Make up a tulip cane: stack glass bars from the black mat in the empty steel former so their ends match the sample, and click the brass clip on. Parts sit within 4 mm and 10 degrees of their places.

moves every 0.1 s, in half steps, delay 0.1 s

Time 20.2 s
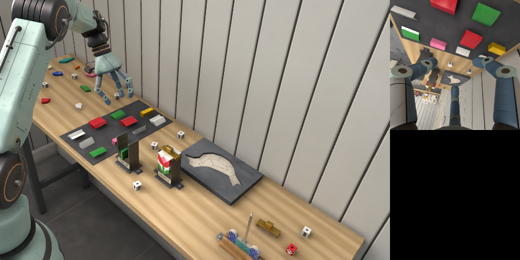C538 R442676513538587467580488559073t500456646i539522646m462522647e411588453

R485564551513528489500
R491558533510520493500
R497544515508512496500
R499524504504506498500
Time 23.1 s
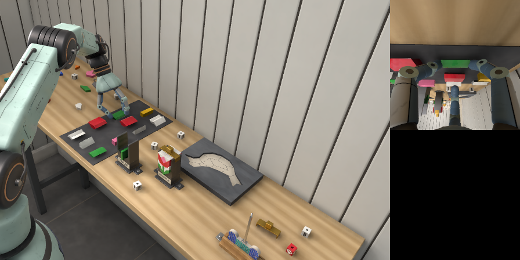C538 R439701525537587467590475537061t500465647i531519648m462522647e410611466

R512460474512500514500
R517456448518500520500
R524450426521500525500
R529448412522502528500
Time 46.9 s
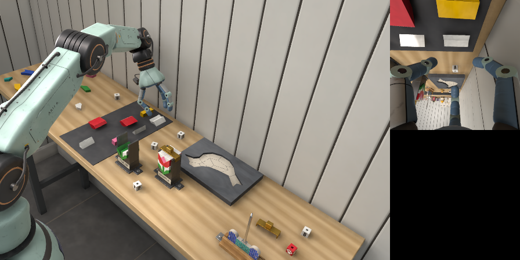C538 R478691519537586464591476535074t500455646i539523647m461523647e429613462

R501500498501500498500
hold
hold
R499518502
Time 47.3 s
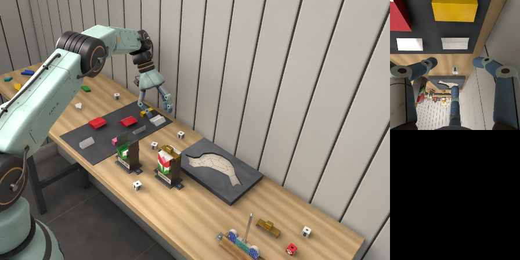C538 R478692519538585464590475534074t500455646i539523647m461523647e428613462

R499536502500498500500
R499542502
R499534502
R500524500
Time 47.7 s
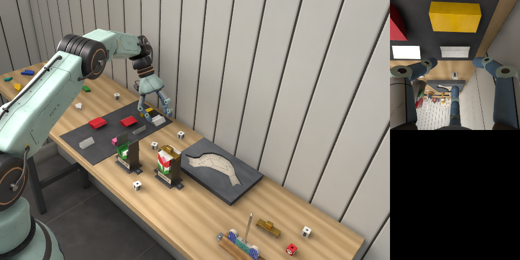C538 R478698519538585464590475535074t500455646i539523647m461523647e429616463

R500516500
R500508500
hold
hold
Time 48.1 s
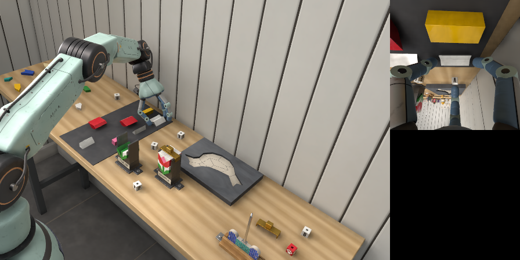C538 R478701519538585465590475535074t500455646i539523646m461523647e429618464

Rt500510500i492494500
Rt500514500i487491500
Ri489493500
Rt500507500i492495500
Rt500506499i495495499
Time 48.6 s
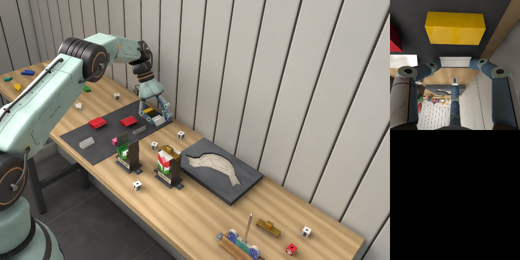C538 R478702519538585465590475535062t500465647i531519647m461523647e429618464

Rt500505499i496494499
hold
Ri496493499
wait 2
R498482496
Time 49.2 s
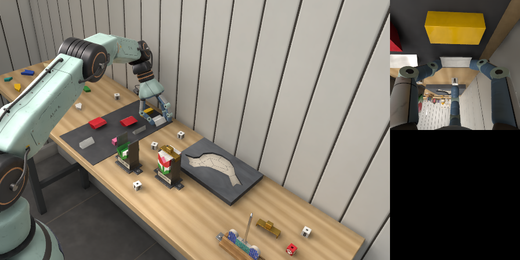C538 R478701519538585465590475535061t500466647i531519648m461523647e429618464

R495464489502500501500
R490452466503500502500
R483446441505500506500
R478446425511500515500
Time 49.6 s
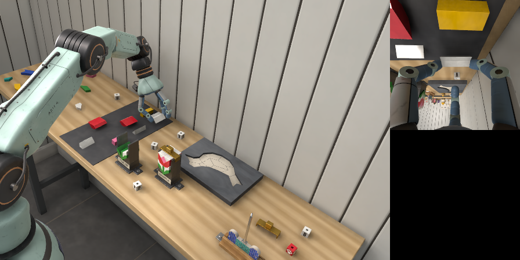C538 R477695516537586466590475535061t500466647i531519648m461523647e428608460

R476448416518500523500
R478452415521500525500
R478454415523500526500
R480460419522502528500
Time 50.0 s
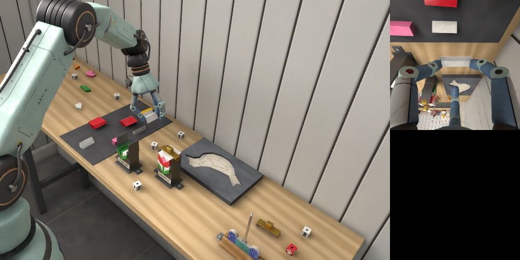C538 R472684500526594477593483533062t500466647i531519648m461523647e428582443

R480462419523502529500
R480468422523500529500
R482470426522500528500
R483476431523500526500
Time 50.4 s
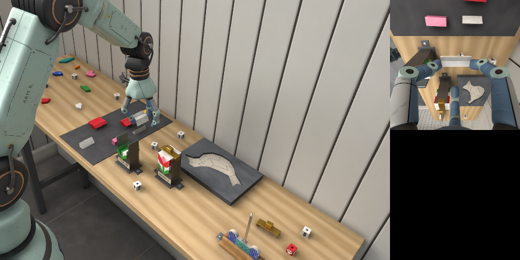C538 R467676483506600495595496531062t500466647i531519648m461523647e427565423

R482480433523500526500
R482488436522500528500
R483494441522498528500
R488502455521498525500
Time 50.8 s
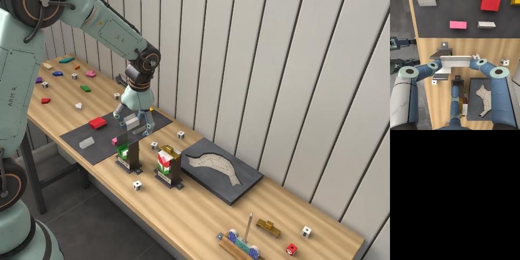C538 R461672467484598515594511532062t500466647i531519648m461523647e424557406

R491510464518500523500
R494516478514500518500
R497518490511500513500
R500512497
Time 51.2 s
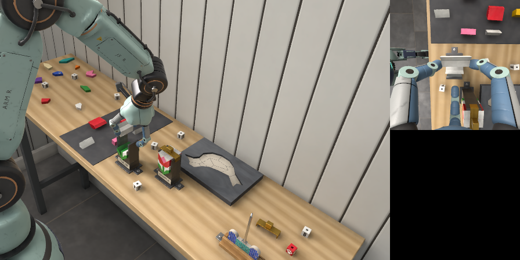C538 R459674461470591528592520535062t500466647i531519648m461523647e428558404

hold
hold
R500530497
R500560497500502500500
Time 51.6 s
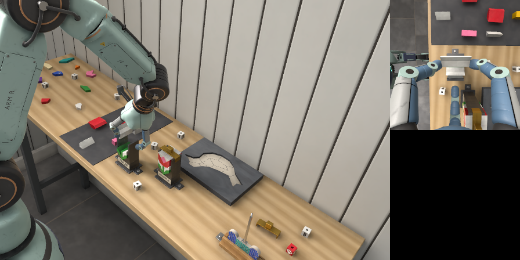C538 R459675461468590529591521535062t500466647i531519648m461523647e428558404

R501562498498502499500
R500548500495502494500
R497532500489500487500
R496520502486500485500
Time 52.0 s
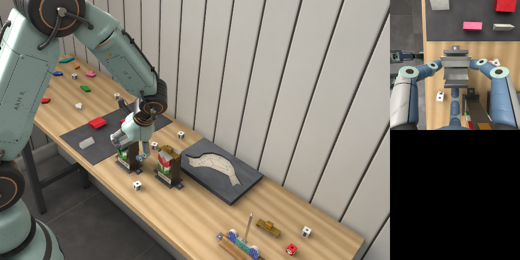C538 R459687461470591528592520534062t500466647i531519648m461523647e434562409

R498514503488500486500
R499510502491500489500
R500506500495500494500
hold
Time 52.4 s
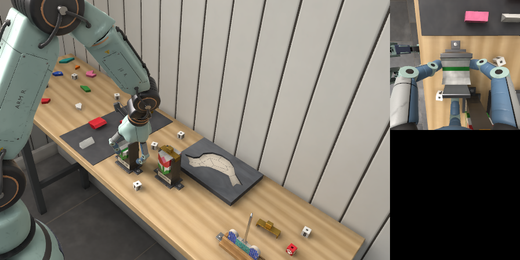C538 R459691461479596519594514532062t500466647i531519648m461523647e432562412

hold
Rt500504499i496495499
Rt500501500i499498500
Rt500499500i501501500m499501500
R500498500t500497500i503502500m497502500
R499496502t500495500i505502500m495503500
R499488502t500489499i509504499m495503500
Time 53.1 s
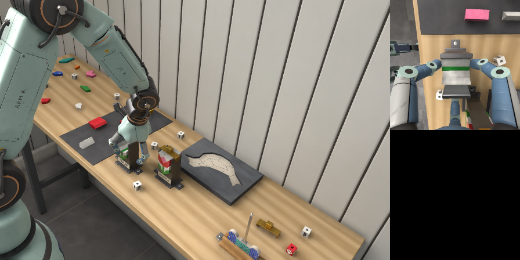C538 R459691461480596519594513532066t500463647i533520648m459524647e432562412

R500470500498500499500t500492499i506503499m499500500
R499450502498500496500i503501499m503498500
R494428505495500494500m505497500
R492412511491500491500
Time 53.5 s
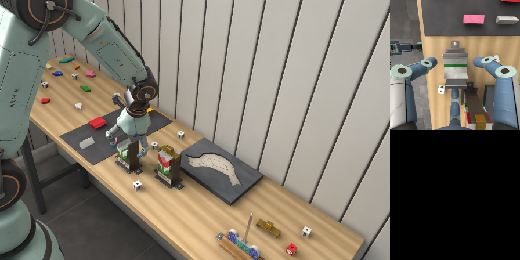C538 R459683461482597517594512532077t500455646i540523647m458524647e428559409

R485404521488500489500t500501500
R477412532486500485500
R464432550484498481500
R452454566479498478500
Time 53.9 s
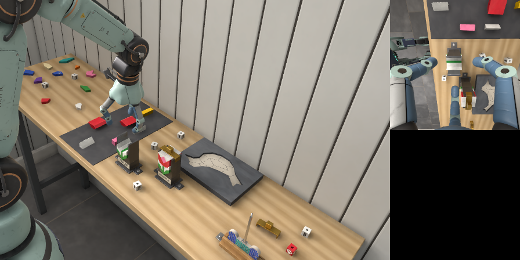C538 R455663466492599508595505531074t500455646i539523647m461523647e417554401

R445486576478500476500
R441514581478500476500
R441536578479500478500
R445548573481500479500
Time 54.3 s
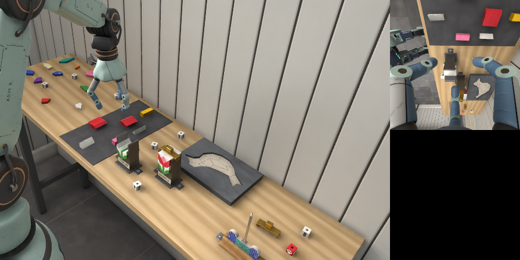C538 R442663484512599488594492532074t500455646i539523647m461523647e415559417

R449556567482500480500
R452564564484500481500
R453568562485500479500
R455570559484498478500
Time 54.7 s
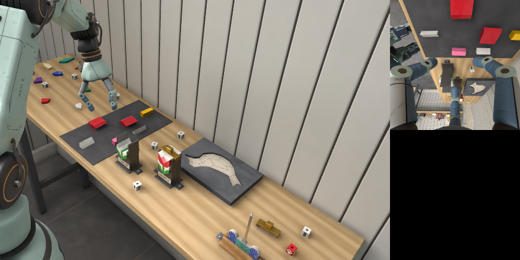C538 R433674496525594477593483533074t500455646i539523647m461523647e412568433

R459570554482498480500
R464564546484500481500
R476548530488500486500
R485532517491498489500
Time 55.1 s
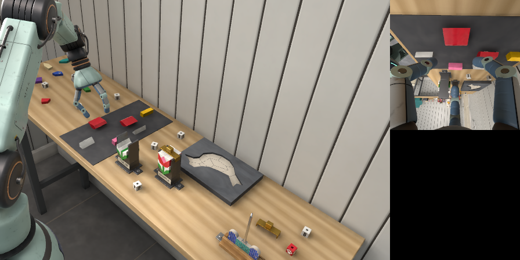C538 R425688507538585465590474536074t500455646i539523647m461523647e405587453

R495514506
hold
R501500498500500500500
hold
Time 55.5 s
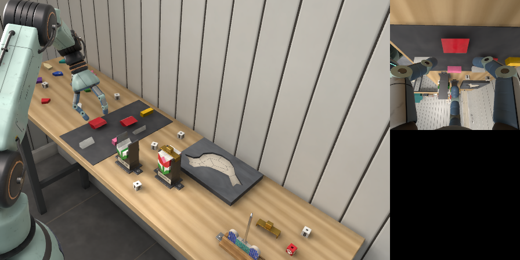C538 R424691508542583463588472538074t500455646i539523647m461523647e402593457

R500502500
R499518502
R499536502
R500540500
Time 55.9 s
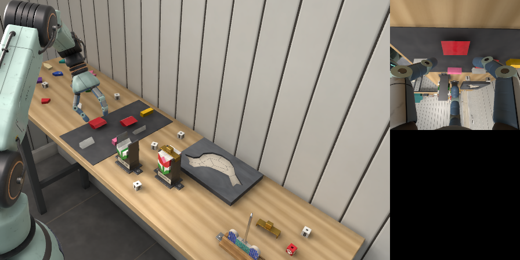C538 R424695508542583462588472538074t500455646i539523647m461523647e402595459

R500534500
R500526500
R500516500
R500508500
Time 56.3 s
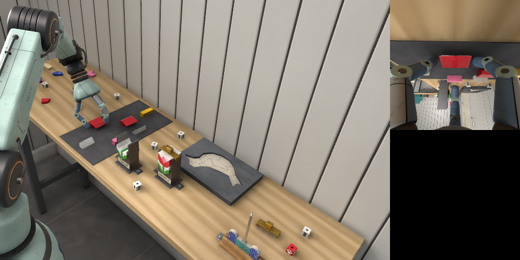C538 R424700508542583463588472538074t500455646i539523647m461523647e402598461

hold
hold
Rt500509500i502501500
Ri488493499
Ri487492499
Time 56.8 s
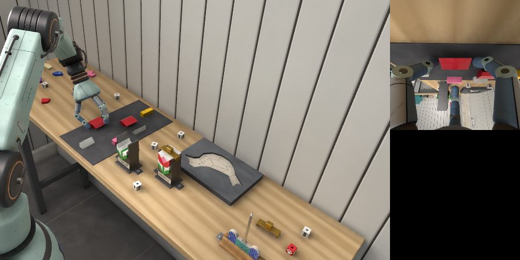C538 R424701508542583463588472538069t500462647i538522647m461523647e402598461

Ri488493499
hold
Rt500503500
Rt500504500
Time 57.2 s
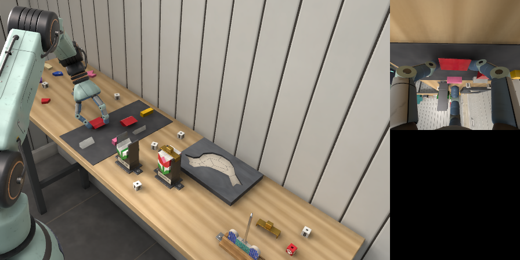C538 R424701508542583463588472538062t500463647i529518647m461523647e402598461

Rt500506499
Rt500507499
Rt500507498
Rt500507498
hold
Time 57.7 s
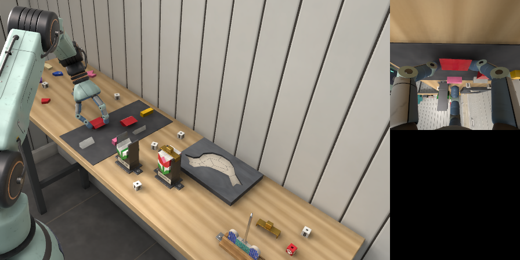C538 R424701508542583463588472538061t500465647i530520647m461523647e402598461

R500496500
R502480497
R508462489
R522448469504500505500
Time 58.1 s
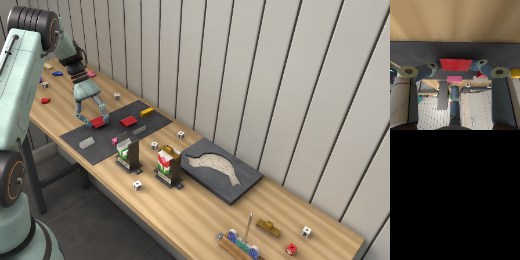C538 R424699508542583463588472538061t500466646i530520647m461523647e402597460

R539444449507500510500
R548444436514500518500
R552448431521500522500
R552452431525500528500
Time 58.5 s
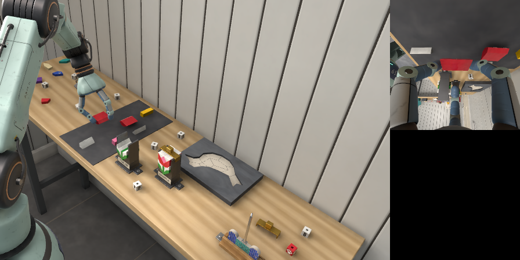C538 R432687497534589470591478536061t500466646i530520647m461523647e410576442

R550458435523500529500
R547462438523500529500
R546464440525500528500
R545468441523500526500
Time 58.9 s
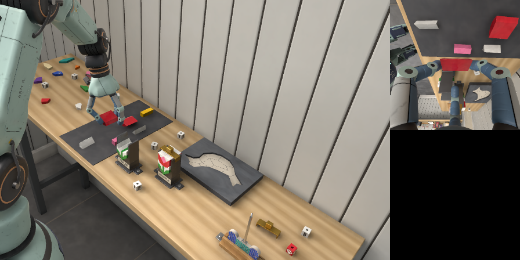C538 R441679485516598486594489534061t500466646i530520647m461523647e416564426

R544474443522498528500
R541480446522498528500
R540482448525500528500
R537488453525500528500
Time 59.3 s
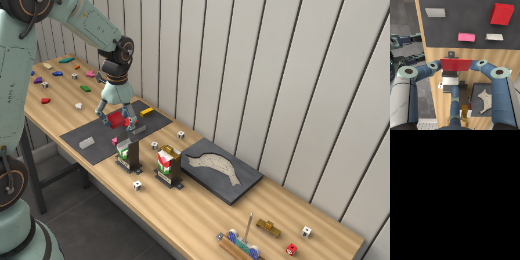C538 R451673471493600507594504534061t500466646i530520647m461523647e420556407

R533494457523498526500
R527504463522498528500
R523512472520498524500
R515518483516498519500
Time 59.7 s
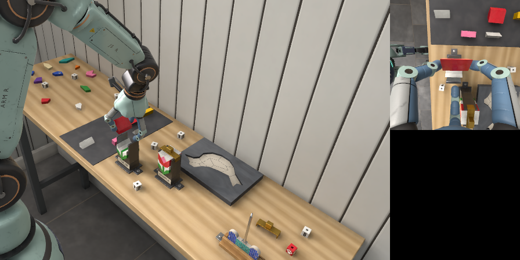C538 R457672463473593524592517536061t500466646i530520647m461523647e425557404

R506518492511498513500
R500510497505500506500
R500502500
R500500500
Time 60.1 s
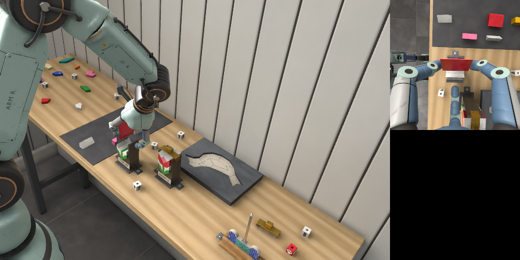C538 R458675462466589531590522538061t500466646i530520647m461523647e429558405

hold
R500504500
R498526499503502500500
R498548499504502501500
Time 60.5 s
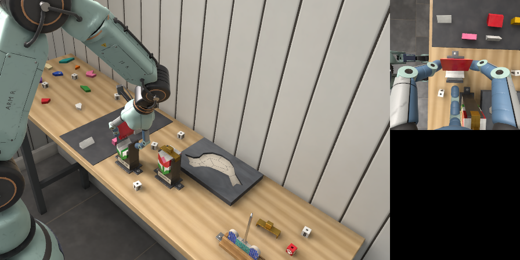C538 R458675462466589531590521538061t500466646i530520647m461523647e430559405

R500548500501502498500
R499536502495500494500
R496522502491500489500
R496514502488500486500
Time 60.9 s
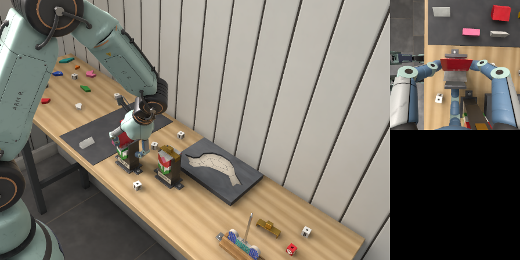C538 R458685462469590530591519537061t500466646i530520647m461523647e433561409

R499506502491500489500
R500502500496500495500
hold
hold
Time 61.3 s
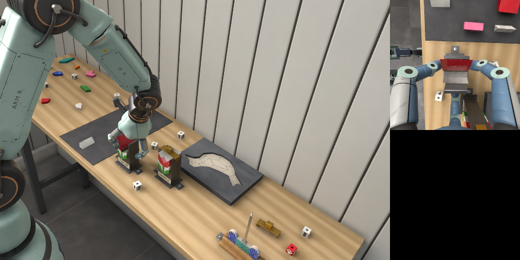C538 R458686462474593525592516536061t500466646i530520647m461523647e431561409

Rt500499500i497496499
Ri499499500
Ri501501500m499501500
Rt500498500i503502500m497502500
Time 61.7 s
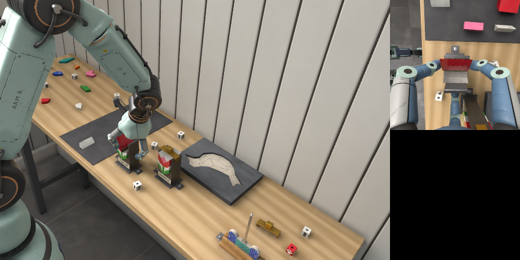C538 R458686462474593525592516536063t500464646i531521647m461523647e431561409

R499496502t500496500i505503500m495503500
R499488502t500490500i509503500m496502500
R499468502t500492500i507501500m500499500
R499446504t500495500m504497500
R498422513
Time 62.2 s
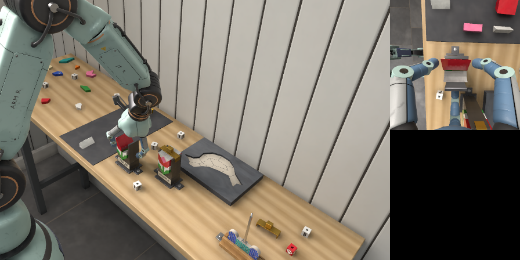C538 R458683462474593525592516536076t500456646i538523647m457525647e429560408

R497404525
R494402540503496500500
R490412555506490499500
R488428571511480498500
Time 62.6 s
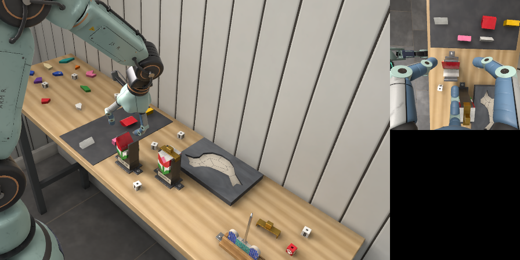C538 R457664467475593526592515537074t500455646i539523647m461522647e421555401

R486444581515472496500
R484466584518468496500
R482484583519466494500
R484500580519466494500
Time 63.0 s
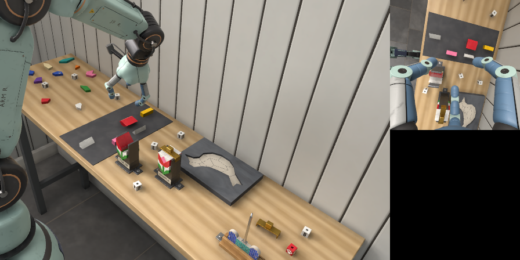C538 R454651484472591529583508555074t500455646i539523647m461522647e421556404

R485514578519468494500
R486530574519468494500
R485542568519468494500
R486556564521468495500
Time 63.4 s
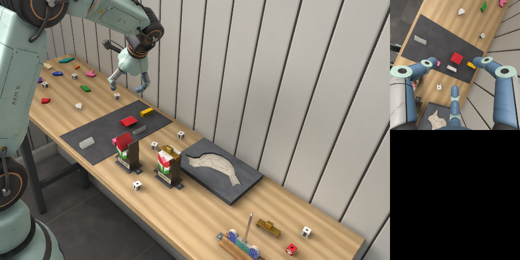C538 R450654501469589534567495574074t500455646i539523647m461522647e425561414

R488570561521468495500
R490586552519470494500
R492594541517474493500
R495596528514478495500
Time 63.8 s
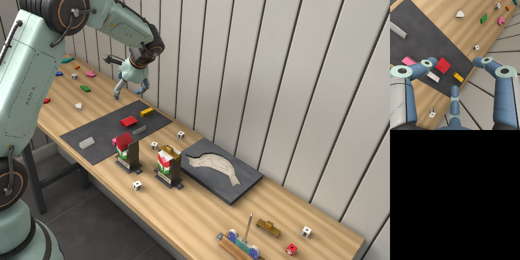C538 R447671515463585539544480587074t500455646i539523647m461522647e432572430

R495592516511482495500
R497574508508488496500
R499552502506492499500
R500524500
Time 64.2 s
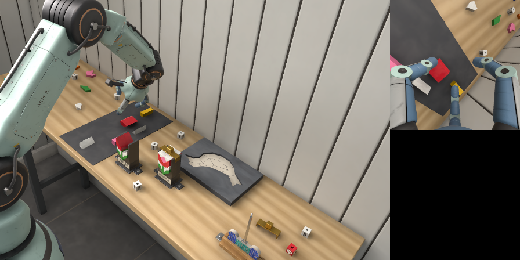C538 R446689519460583540533472590074t500455646i539523647m461522647e437581437

hold
hold
hold
R500520500
R501538498
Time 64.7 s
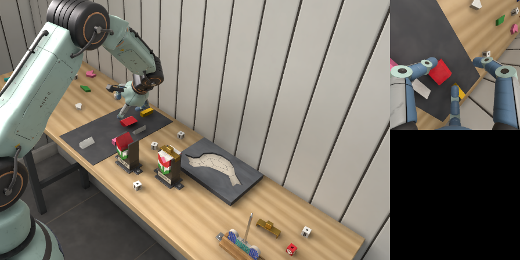C538 R446691519460582540532471590074t500455646i539523647m461522647e437582438

R501542498
R500534500
R500524500
R500514500
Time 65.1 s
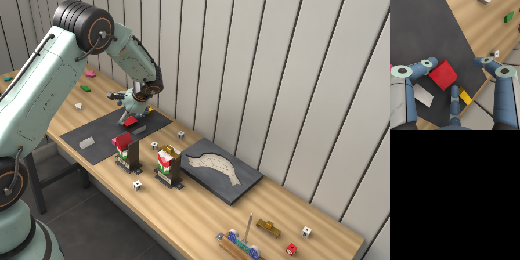C538 R447699519460582540532471590074t500455646i539523647m461522647e439586440

hold
R500502500
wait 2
Rt500509500m508496500
hold
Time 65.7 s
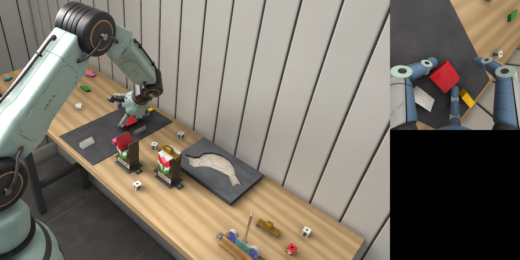C538 R446701519460582540532471590074t500455646i539523647m461522647e439587441

hold
Rm503498500
Rm502498500
Rt500502500m503497499
Rt500503500m504497499
